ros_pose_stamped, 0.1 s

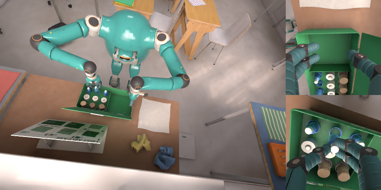R 398 -171 135, 0 0 -100, -33 94 0, 5, tips 0 -12 145, 12 9 147, -12 11 147. L 477 105 198, 0 0 -100, 100 -8 0, 50, tips 0 34 145, 12 -33 146, -12 -33 147. Base. Camera 844 65 1028, -45 12 -89, -11 98 18
right_pose: {position: {x: 0.3979, y: -0.1713, z: 0.1354}, orientation: {x: 0.169, y: -0.986, z: 0.001, w: 0.001}}
right_gripper: {position: 0.0050}
right_thumb: {thumb_x: 0.0000, thumb_y: -0.0121, thumb_z: 0.1454}
right_index: {index_x: 0.0115, index_y: 0.0095, index_z: 0.1467}
right_middle: {middle_x: -0.0115, middle_y: 0.0107, middle_z: 0.1470}
left_pose: {position: {x: 0.4765, y: 0.1054, z: 0.1976}, orientation: {x: 0.735, y: 0.679, z: -0.002, w: 0.000}}
left_gripper: {position: 0.0497}
left_thumb: {thumb_x: 0.0000, thumb_y: 0.0338, thumb_z: 0.1452}
left_index: {index_x: 0.0115, index_y: -0.0330, index_z: 0.1464}
left_middle: {middle_x: -0.0115, middle_y: -0.0330, middle_z: 0.1465}
base: {forward: 0.0000, left: 0.0000, turn_left: 0.000}

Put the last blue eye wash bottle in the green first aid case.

right_pose: {position: {x: 0.3965, y: -0.1692, z: 0.1161}, orientation: {x: 0.168, y: -0.986, z: -0.001, w: 0.000}}
right_gripper: {position: 0.0000}
right_thumb: {thumb_x: 0.0000, thumb_y: -0.0055, thumb_z: 0.1429}
right_index: {index_x: 0.0115, index_y: 0.0036, index_z: 0.1446}
right_middle: {middle_x: -0.0115, middle_y: 0.0050, middle_z: 0.1447}
left_pose: {position: {x: 0.4809, y: 0.1132, z: 0.1993}, orientation: {x: 0.712, y: 0.702, z: 0.001, w: -0.003}}
left_thumb: {thumb_x: 0.0000, thumb_y: 0.0336, thumb_z: 0.1451}
left_index: {index_x: 0.0115, index_y: -0.0331, index_z: 0.1463}
left_middle: {middle_x: -0.0115, middle_y: -0.0329, middle_z: 0.1465}
base: {forward: 0.0002, left: 0.0000, turn_left: 0.000}
